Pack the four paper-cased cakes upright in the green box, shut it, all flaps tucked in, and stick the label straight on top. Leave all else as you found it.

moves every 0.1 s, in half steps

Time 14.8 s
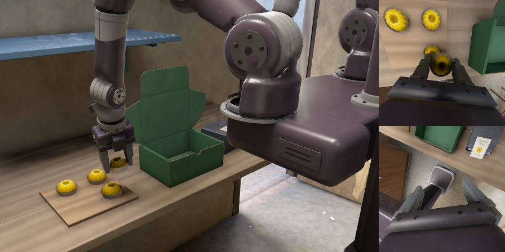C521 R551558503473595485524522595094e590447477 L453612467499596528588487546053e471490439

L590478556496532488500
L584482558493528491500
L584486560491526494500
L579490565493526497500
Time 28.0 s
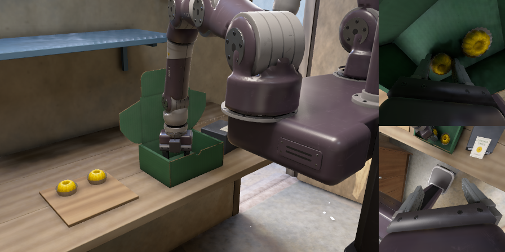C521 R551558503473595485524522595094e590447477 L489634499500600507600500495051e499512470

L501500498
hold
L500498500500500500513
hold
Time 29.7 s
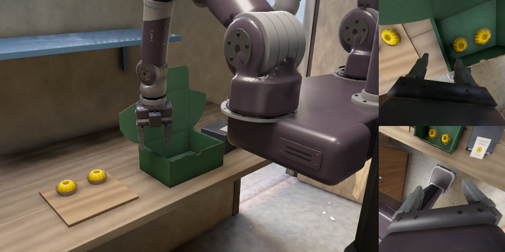C521 R551558503473595485524522594094e590447477 L472608485498599516597499522064e489486454

L430504465515468506500
L428508471514468508500
L422510475514468508500
L415512476516468509500
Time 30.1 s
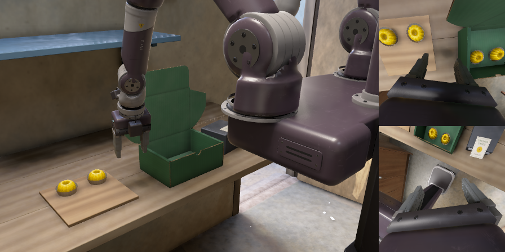C521 R551558503473595485524522595094e590447477 L455609479488596526589499545064e483492442

L409514474517470511500
L403516467516470513500
L400516464515472515500
L401518462513474516504
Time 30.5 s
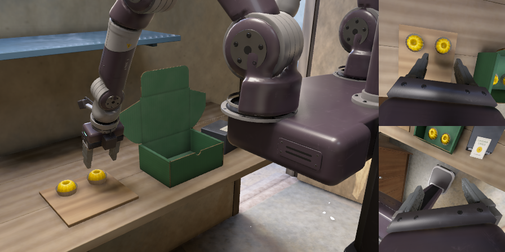C521 R551558503473595485524522595094e590447477 L434613472474591533577499563064e480503431

L401518462513472516500
L407516464511474515500
L442508478507484509500
L481500492
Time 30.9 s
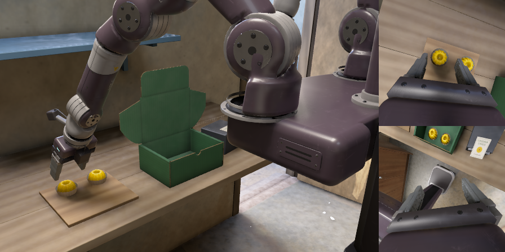C521 R551558503473595485524522595094e590447477 L416617465461585535566499575068e477513424

hold
hold
L502498501499500502500
L502498501
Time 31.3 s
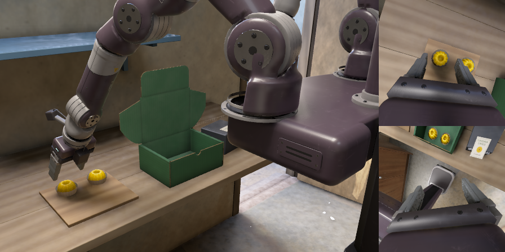C521 R551558503473595485524522595094e590447477 L415616465460585535565500576068e478514424

L498512504
L490536509
L485552511
L487558512
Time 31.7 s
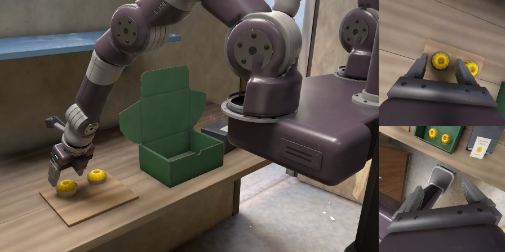C521 R551558503473595485524522595094e590447477 L413623467460585534566500576068e475521426

L491548507502500501497
L497530501
L503512499500500500497
hold
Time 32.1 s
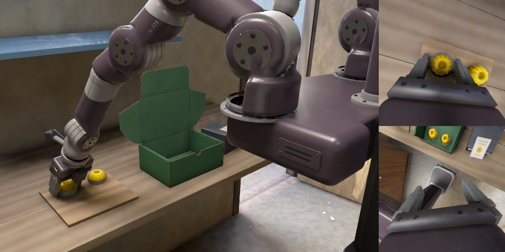C521 R551558503473595485524522595094e590447477 L412631468460585535566500576062e474528427

L502498501499500502497
hold
L501498498500500500497
hold
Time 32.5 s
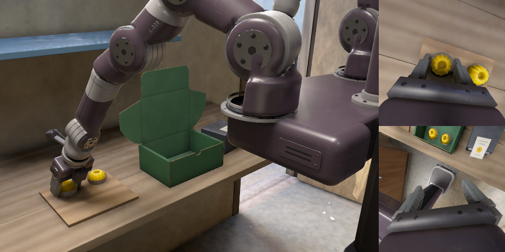C521 R551558503473595485524522595094e590447477 L412631468460585534566500575057e474529427

L503498499
hold
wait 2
L500498500500500500497
L500498500502500501496
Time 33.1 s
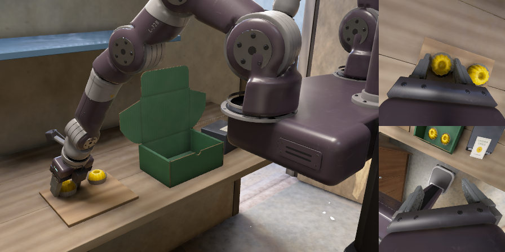C521 R551558503473595485524522595094e590447477 L412631468460585534566500575055e474529427

L503498499502500501509
L503498499500500500497
hold
hold
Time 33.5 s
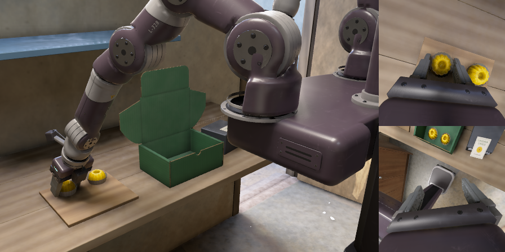C521 R551558503473595485524522595094e590447477 L412631468460585535566500575053e474529427

L503498499500500500496
L503498499500500500509
L503498499500500500497
L503498499500500500509
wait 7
L508454501
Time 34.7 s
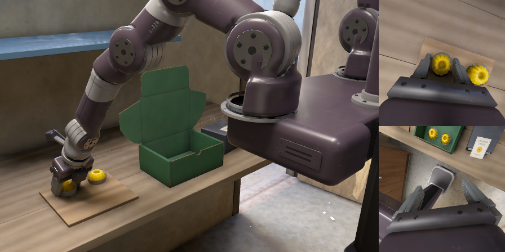C521 R551558503473595485524522595094e590447477 L412631468460585535566500575052e474529427

L518416503
L549418511499502497500
L579444519495506496500
L593458525495506496500
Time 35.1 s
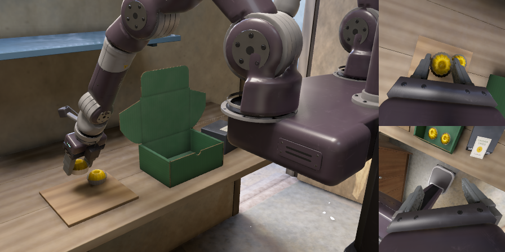C521 R551558503473595485524522595094e590447477 L424615471462586534567501574052e481513427

L597466527496506494500
L596470530496506494500
L596474535497506497500
L593478542497508497500
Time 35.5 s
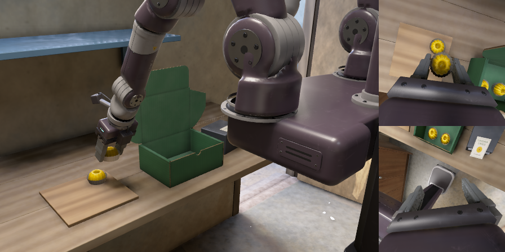C521 R551558503473595485524522595094e590447477 L444609478465588533570501571052e493503430

L590482550497508497500
L585488561499508497500
L580494569501508498500
L576498572502508501500
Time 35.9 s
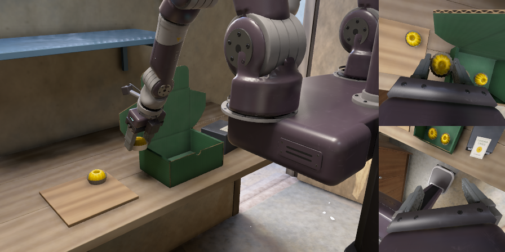C521 R551558503473595485524522595094e590447477 L462607492468588534574501567052e502499437

L573500575502508501500
L573498575504508502500
L573498575504508502500
L571496574506508502500
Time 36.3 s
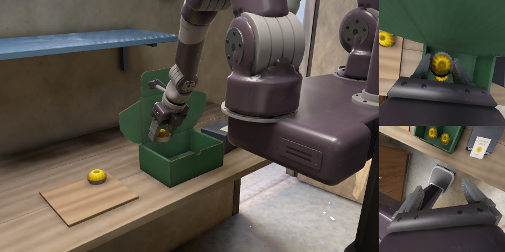C521 R551558503473595485524522595094e590447477 L479608508469587538577501563052e510501447

L571498574506508502500
L573498575505508504500
L568498571505508504500
L543498543
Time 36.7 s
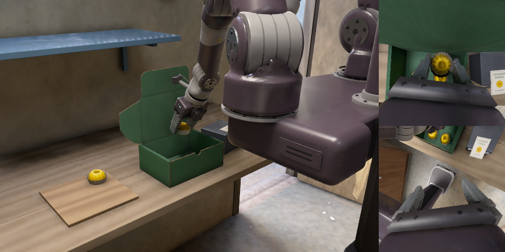C521 R551558503473595485524522595094e590447477 L494608524468585542581501559052e518504456

L514498512
L501498498503500499500
hold
hold
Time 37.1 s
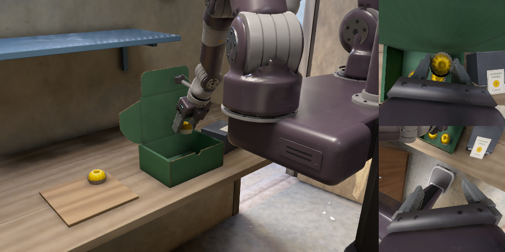C521 R551558503473595485524522595094e590447477 L494608524469585543581500559052e519505456

hold
hold
L499498497
hold
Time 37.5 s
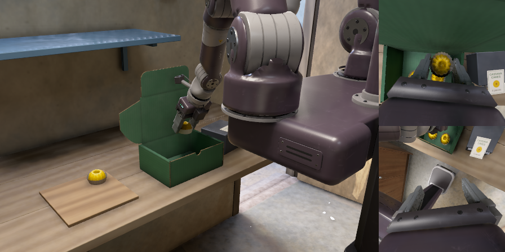C521 R551558503473595485524522594094e590447477 L494608524469585543581500559052e519505456

hold
hold
L501542498
L500586500
L498604504
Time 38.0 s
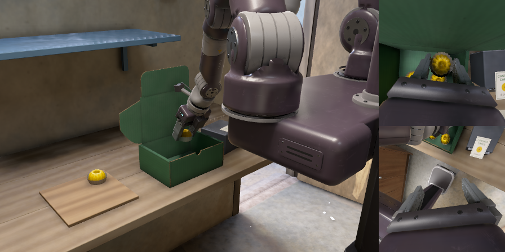C521 R551558503473595485524522595094e590447477 L494617524469585542581500559052e519513458

L497598503
L497568501
L501534498
L502512496
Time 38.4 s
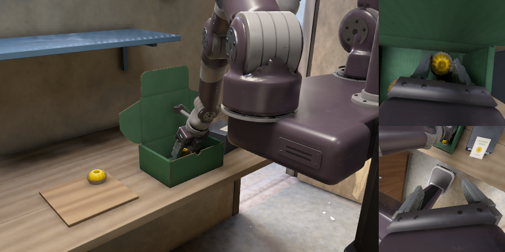C521 R551558503473595485524522595094e590447477 L493633525469585543581500559052e519528459

hold
hold
hold
hold
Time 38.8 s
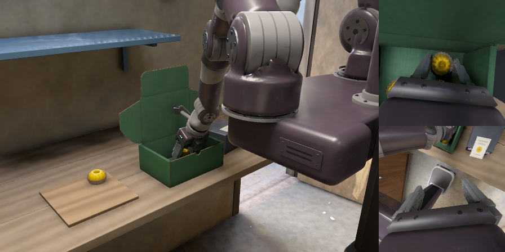C521 R551558503473595485524522595094e590447477 L493633525469585543581500559052e519529459

L499500497500500500512
hold
hold
hold
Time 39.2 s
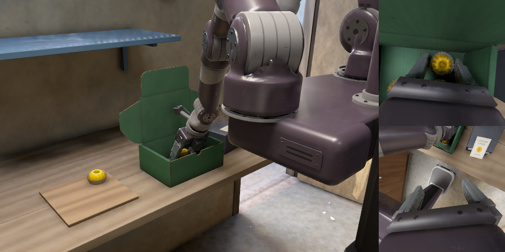C521 R551558503473595485524522595094e590447477 L493633525469585543581500559064e518529458

L502476496
L504432495
L506400491
L503392486
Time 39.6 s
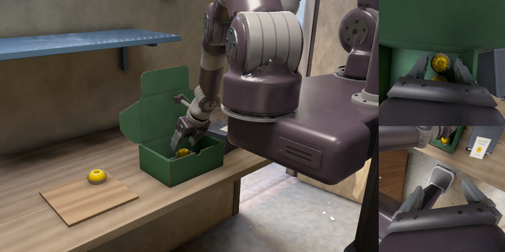C521 R551558503473595485524522594094e590447477 L494621525469585543581500559064e519517457

L484412470496498498500
L455446445490498494500
L438476425487498490500
L430490417489498491500
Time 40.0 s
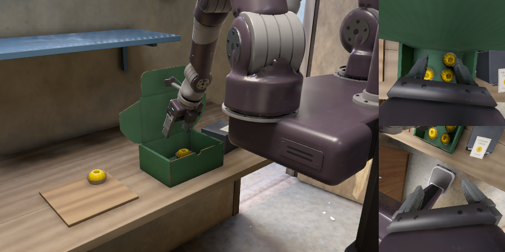C521 R551558503473595485524522594094e590447477 L486608514472588538580500560064e513501453

L427494414490498492500
L429496415491498494500
L428498417493498497500
L427500419496498498500
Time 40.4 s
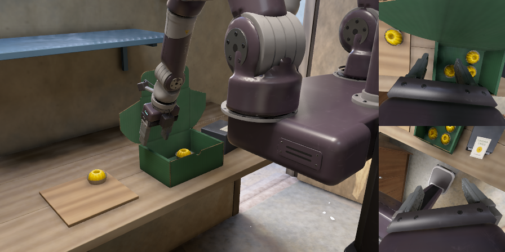C521 R551558503473595485524522594094e590447477 L470607497476591533580500560064e502495446

L427504420500498500500
L424508426503496503500
L415514437504496506500
L409522459506496507500
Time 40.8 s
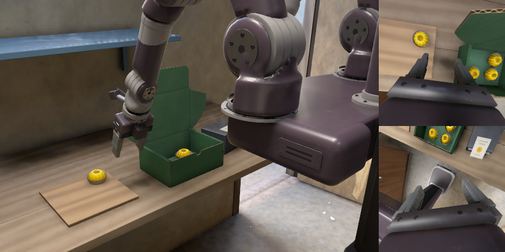C521 R551558503473595485524522595094e590447477 L452610482474590534579500562064e493499435

L404528480510496508503
L400530500511496511500
L422524507509496510500
L464510505
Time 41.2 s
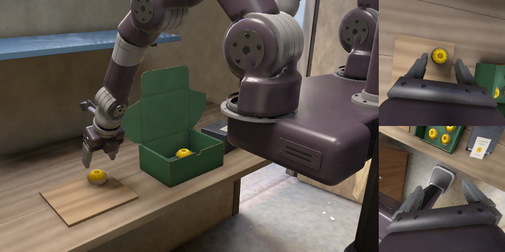C521 R551558503473595485524522595094e590447477 L432616480468586539577500564067e484511432

hold
hold
hold
hold
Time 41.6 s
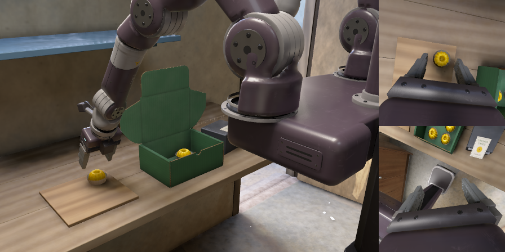C521 R551558503473595485524522595094e590447477 L431616480467586539577500564067e484512431

hold
hold
hold
hold
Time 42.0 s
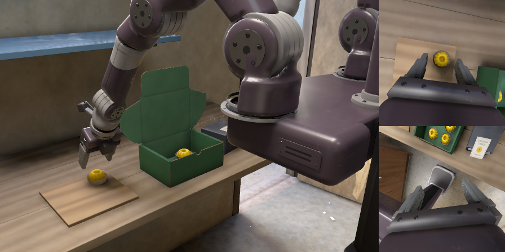C521 R551558503473595485524522595094e590447477 L431616481467586539577500564067e484512432

L502496501
hold
hold
hold
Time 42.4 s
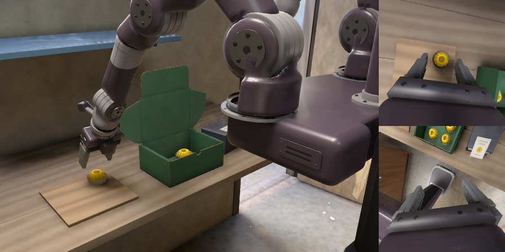C521 R551558503473595485524522595094e590447477 L431616481467586539577500564067e484512432

L498524506500502500500
L495550511
L493562512
L493558512500500500497
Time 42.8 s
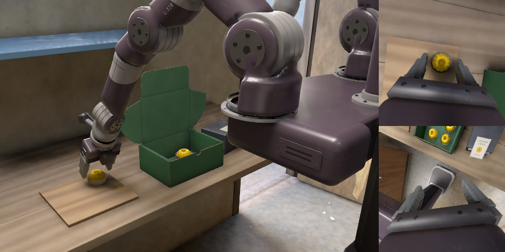C521 R551558503473595485524522595094e590447477 L430627483468586539577500563067e482521434

L495540507502500501496
L500520500
L503506499500500500497
L503500499
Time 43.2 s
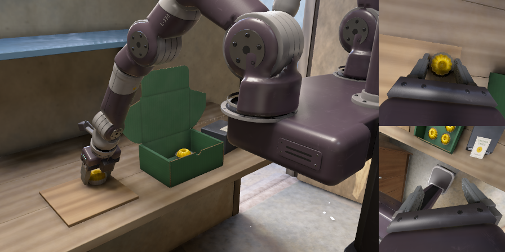C521 R551558503473595485524522595094e590447477 L429631484468586540577500563060e482527434

L501498498500500500497
hold
L501498498500500500497
hold
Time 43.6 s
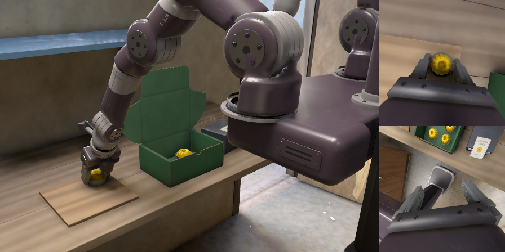C521 R551558503473595485524522595094e590447477 L429631484468586540577500563056e481527435

hold
hold
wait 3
L502498501501500503497
L502498501501500503496
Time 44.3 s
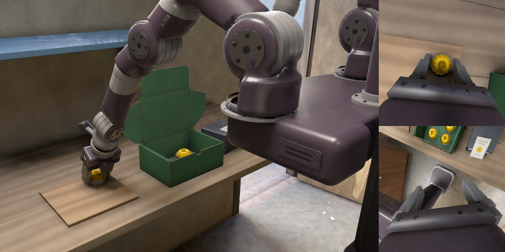C521 R551558503473595485524522595094e590447477 L429631484467586540577500563054e482527434

L503498499500500500509
L501498498500500500497
L501498498500500500500
hold
L503498499500500500509
hold
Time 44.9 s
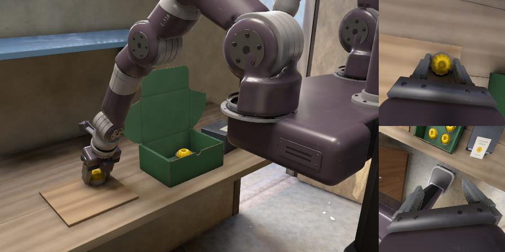C521 R551558503473595485524522595094e590447477 L429631484467586540577500563054e482527434

hold
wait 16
L505458498
L513418495
L538412487497500497500
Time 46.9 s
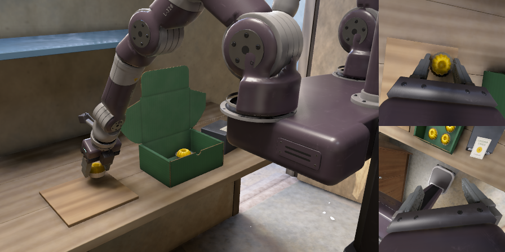C521 R551558503473595485524522595094e590447477 L430625484467585540577500563054e484519433

L564430481493500495500
L580442485493498495500
L586454496496498494500
L586468518495498496500
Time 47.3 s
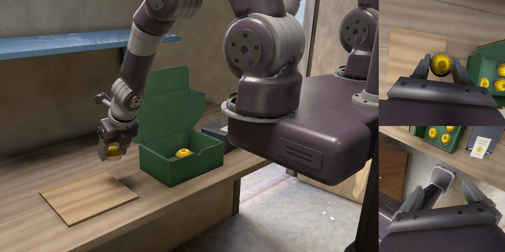C521 R551558503473595485524522595094e590447477 L446610481469588536577500564054e493503432

L583480540
L577490560
L572496568503500499500
L567498573506498502500
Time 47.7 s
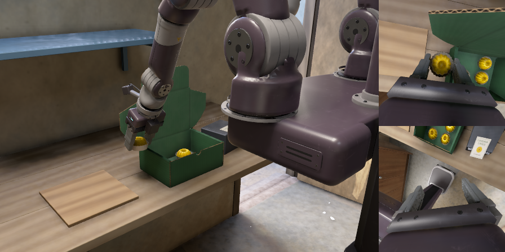C521 R551558503473595485524522595094e590447477 L463608492469589535576501565054e502500438

L565498574507498505500
L566498572507500505500
L561498568509500506500
L539498542
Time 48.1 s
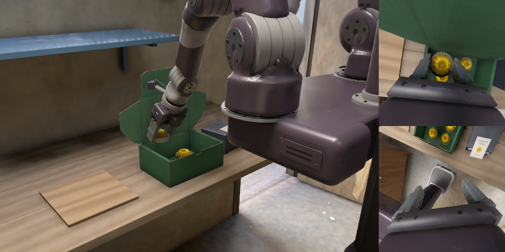C521 R551558503473595485524522595094e590447477 L477608508465585539575501566054e512504445

L514498512
hold
hold
hold
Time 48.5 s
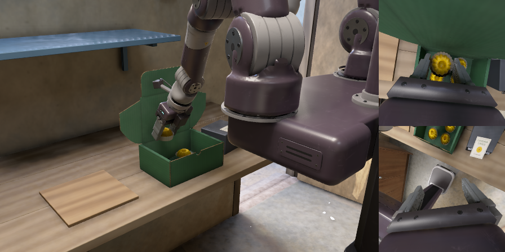C521 R551558503473595485524522595094e590447477 L479608510465585540575500566054e513505445

hold
hold
L499498497
hold
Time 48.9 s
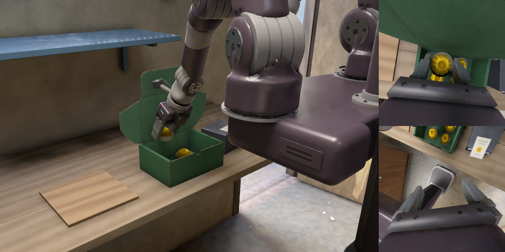C521 R551558503473595485524522595094e590447477 L478608510465585540575500566054e513505445

hold
hold
L498542499
L495588502500504500500
L494606504
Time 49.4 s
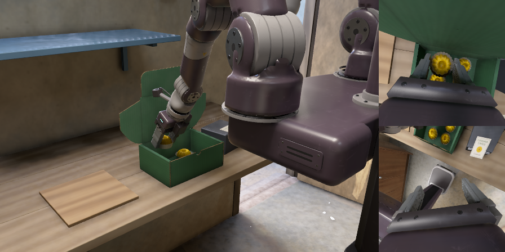C521 R551558503473595485524522595094e590447477 L478617510466585539576501565054e512513447

L496596505
L497568501
L501536498
hold
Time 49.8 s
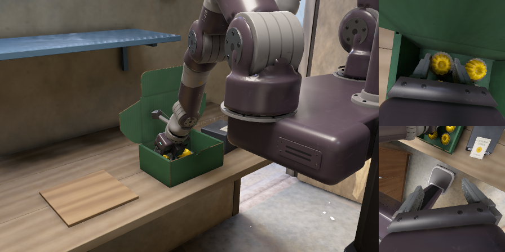C521 R551558503473595485524522595094e590447477 L477633511466585540576500565054e511529448

L502502496
hold
hold
R492532510504484502484 L501502498500500500510
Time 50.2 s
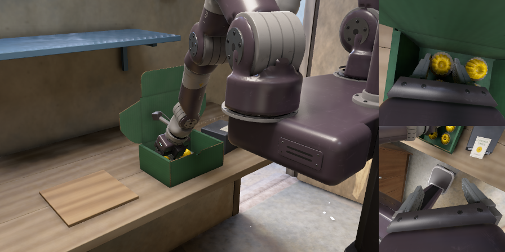C521 R551558503473595485524522595094e590447477 L477633511466585540576500565054e511529447

R485564522508468501468 L501494498
R476572538512464503500 L505458493499504502500
R467564549515464506482 L509418489497510501500
R462550556519464508500 L517410479495522502500
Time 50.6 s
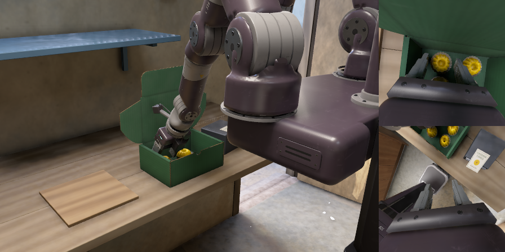C521 R546572511475596485500515599047e580456491 L478624510467585541578500562064e512521445

R458536561520466508500 L523422470495532502500
R449520568519466508500 L522434468491536501500
R439510576519466508483 L513438469489536500500
R432504582516464509500 L499444471487536499500
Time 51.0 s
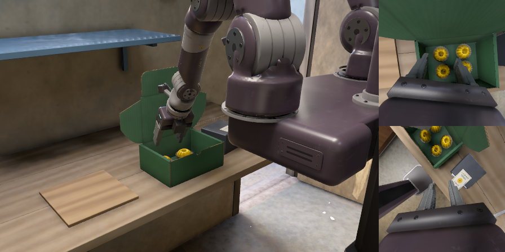C521 R535578526473596491473502596030e573464501 L482609504476587544591505540064e512503440

R430498582514464508500 L487452473487536501500
R429496579512462507500 L482456471487536501500
R429498573510462506500e483528521 L477458471488536502500e465446501
R432504567509462506500 L473458470490538503500
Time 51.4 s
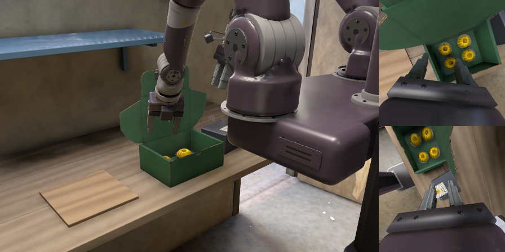C521 R520579543471595491448492585030e566474509 L478599499486590541599509513064e505490440

R440508558505464504500 L474460468490536503500
R464504535504478502500 L473460470491536501500
R489500511 L473460470491536501500
L473460470492536503500
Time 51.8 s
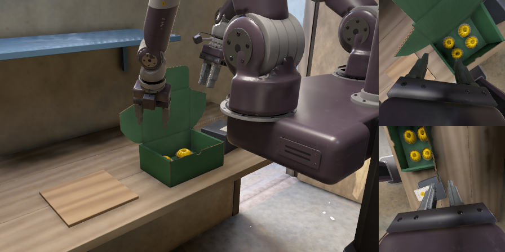C521 R512580552472595488434490575030e562483514 L472591493495593537598511485064e499481438

L475460472494536504497
L472462480495538502496
R500498500 L467468486495538502500
L464472494496536500497
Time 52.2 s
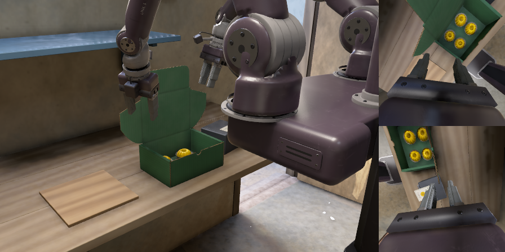C521 R512580551472595488434490575030e562483514 L465583488503594534590512458060e494476435

L461474499497536501500
L460478508497536501497
L457482515497536501500
L448494526498534499497
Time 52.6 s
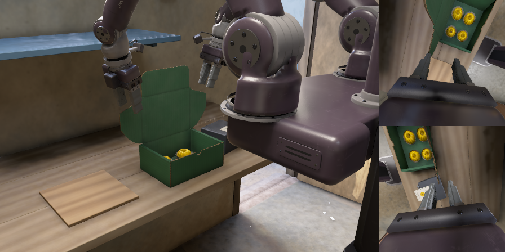C521 R512580551472595488434490575030e562482514 L456579490511595529575512435054e488479436

L444506536498532499500
L463508526500520500497
hold
L503498499502500501497
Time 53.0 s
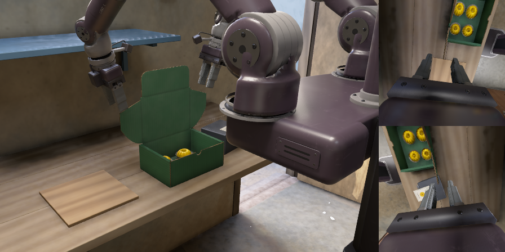C521 R511580552472595488434490575030e562482514 L448580496516595526564510424048e481486441

hold
L503498499500500500497
hold
L500498500500500500497
